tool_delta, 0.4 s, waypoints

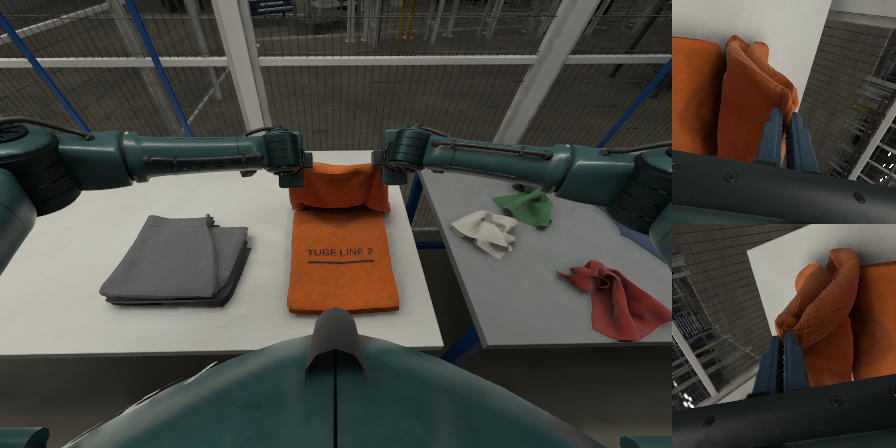R 118 378 541, -3 65 76, 1 76 -65, 3. L -95 380 532, -2 66 75, -1 -75 66, 7. Base. Head 0 48. Camera 1421, 0 74 67, 100 0 0

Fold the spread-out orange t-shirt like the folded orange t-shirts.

R500532492499500500497 L501468491501500500497 B500500500 E500500
